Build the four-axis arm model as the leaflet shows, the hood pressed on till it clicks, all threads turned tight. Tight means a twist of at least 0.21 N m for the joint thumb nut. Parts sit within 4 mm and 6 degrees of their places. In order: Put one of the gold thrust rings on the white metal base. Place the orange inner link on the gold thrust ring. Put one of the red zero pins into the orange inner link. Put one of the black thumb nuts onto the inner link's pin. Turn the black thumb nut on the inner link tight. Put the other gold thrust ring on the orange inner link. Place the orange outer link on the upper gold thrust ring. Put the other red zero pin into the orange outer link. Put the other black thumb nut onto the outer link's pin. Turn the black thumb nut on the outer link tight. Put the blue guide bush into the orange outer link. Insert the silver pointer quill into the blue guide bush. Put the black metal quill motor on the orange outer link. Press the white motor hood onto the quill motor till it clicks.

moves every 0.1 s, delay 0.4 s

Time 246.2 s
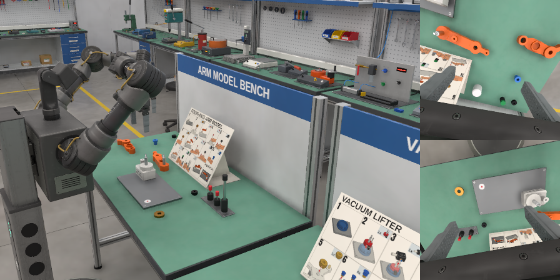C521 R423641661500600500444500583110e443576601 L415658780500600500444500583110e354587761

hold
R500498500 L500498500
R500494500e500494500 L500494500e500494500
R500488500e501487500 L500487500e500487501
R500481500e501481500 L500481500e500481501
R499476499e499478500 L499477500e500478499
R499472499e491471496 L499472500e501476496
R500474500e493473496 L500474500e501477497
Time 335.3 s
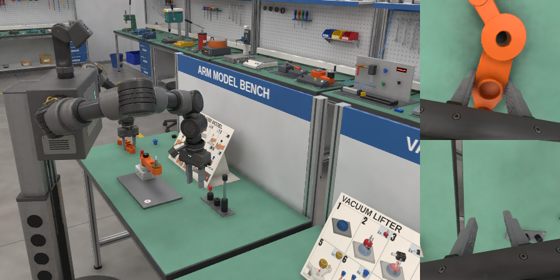C521 R483666581500600500425500566044e445576537 L379724808500600500591500542046e336611805

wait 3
L506495494500501500500
L513490488500502500500e508493503
L522484480500504500500e512495503
L528479473500505500500e516497504
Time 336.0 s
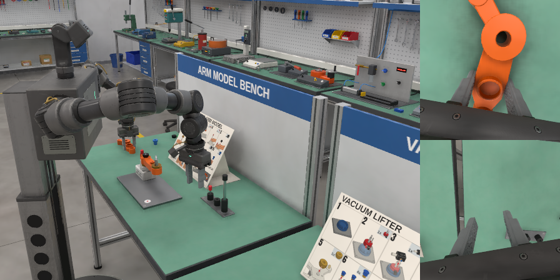C521 R483666581500600500425500566044e445576537 L379724808500600499591500542046e336611805

L535474469500505500500e521500504
L536473466500506500500
L540472465500506500500
L539473465500507500500
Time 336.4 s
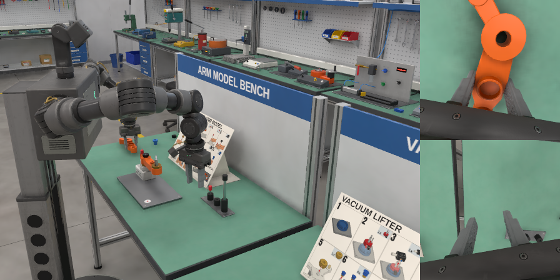C521 R482665581500600500425500566044e445575537 L384721804500600499592500540046e339610805

L539472465500507500500
L538472465500506501500
L539472464500506501500
Re500499500 L539473465500507500500e554488494
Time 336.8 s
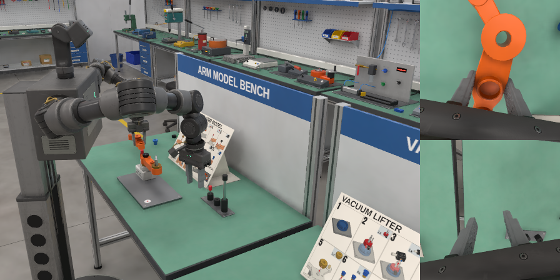C521 R482666581500600500425500566044e445576537 L399710790500600500595500532046e349609807

L538473465500507500500
L537472464500506500500e553481487
L534473460500506500500e555473481
L530474457500507500500e553465477
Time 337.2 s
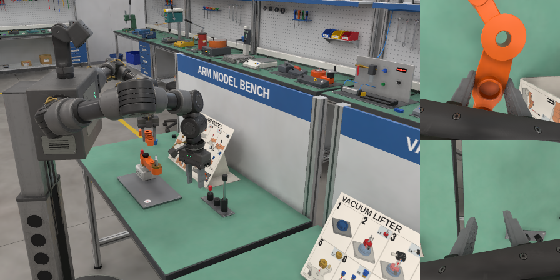C521 R483666581500600500425500566044e445576537 L415698776500600500597500523046e369608807

L524475453500507500500e551467472
L518477450500506500500e548474469
L511481447499506500500e544478467
L505484444499507500500e543473462
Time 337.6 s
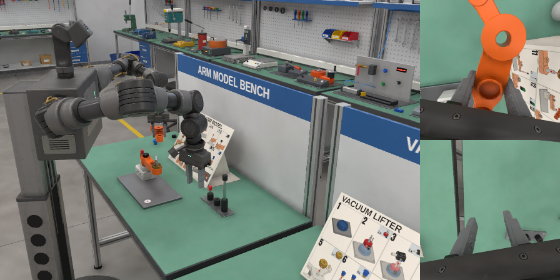C521 R483666581500600500425500566044e445575537 L431687760500600500599500514046e392600802

L498486443499507500500e541474457
L494487442500506500500e540478454
L492489443500506500500e538484451
L492489442499507501500e535485447
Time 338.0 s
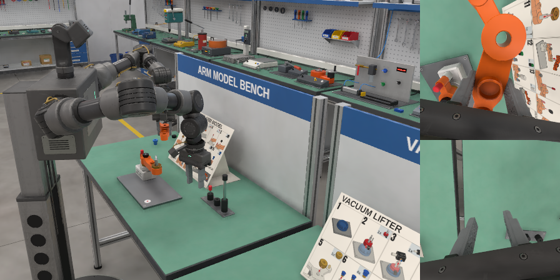C521 R483666581500600500425500566044e445575537 L439678739500600500600500505046e412588789

L491489442499507501500e531484444
L492490443500506500500e527484442
L492490443500506500500
L492489442500507500500
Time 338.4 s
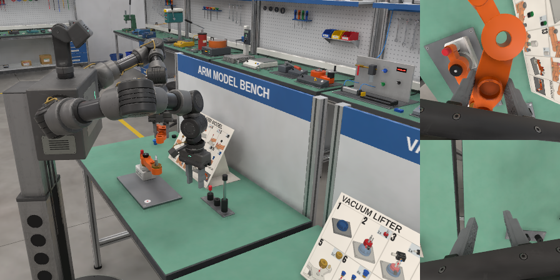C521 R483666581500600500425500566044e445575537 L438672716501600500600499496046e429578770

L492490442499507500500
L492495444499506500500
L493510458500506500500
L496524474500505500500e511518465
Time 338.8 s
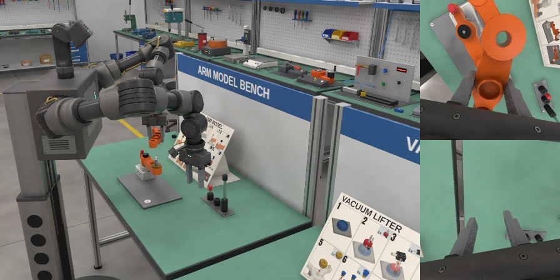C521 R483666581500600500425500566044e445575537 L434668692500600500599500486046e441572745

L499526489499503500500e508520481
L500520497
L499511501
hold
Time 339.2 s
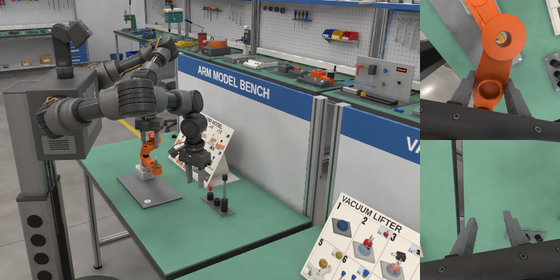C521 R483666580500600500425500566044e445575537 L431666671500600500598500478046e446571722

hold
hold
hold
L501507500
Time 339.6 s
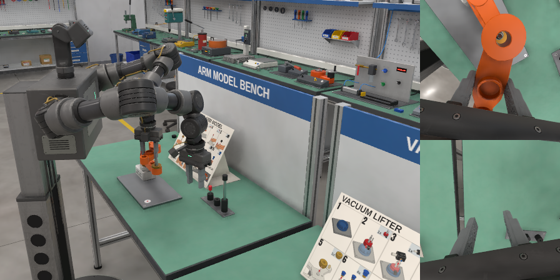C521 R483666581500600500425500566044e445575537 L431676666500600499597500474046e449578717

L501514500500501500500
L501518500
L500517500
L500515500
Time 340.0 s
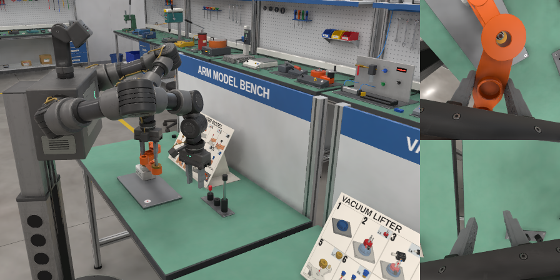C521 R483666580500600500425500566044e445575537 L430676666500600500597500474046e449578717

L500512500
L500513501
L500517500
L500515500
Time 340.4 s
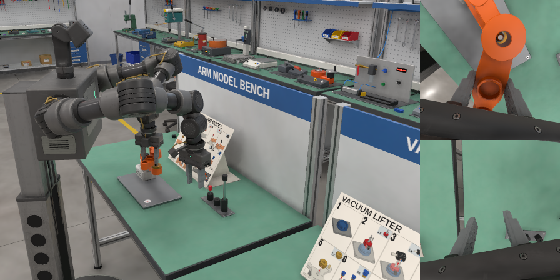C521 R483666581500600500425500566044e445575537 L431682666500600499596500474046e451584716

L500511500
hold
L500501500
hold
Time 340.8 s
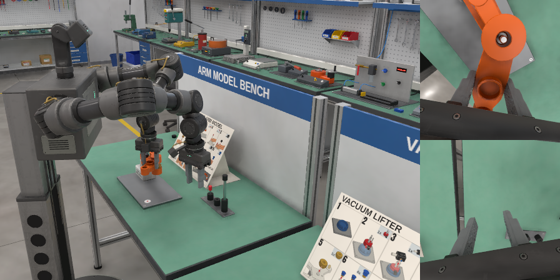C521 R482666581500600500425500566044e445575537 L431689666500600500596500474046e452590715

hold
L500501500500500500514
hold
hold
